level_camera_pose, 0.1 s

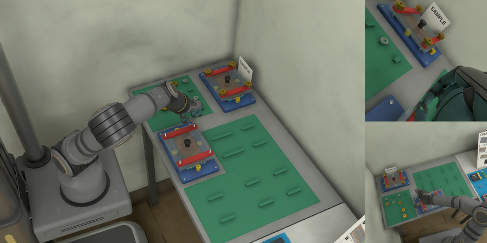R 30 1056 946, 0 100 1, 84 -1 54, 6, tips 15 25 91, 15 50 92, 5 38 54. Base. Camera 1923, 0 75 66, 100 0 0
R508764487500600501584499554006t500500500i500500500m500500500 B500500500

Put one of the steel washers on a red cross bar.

R510765484500600500585500553000t501504499i501496499m500500501
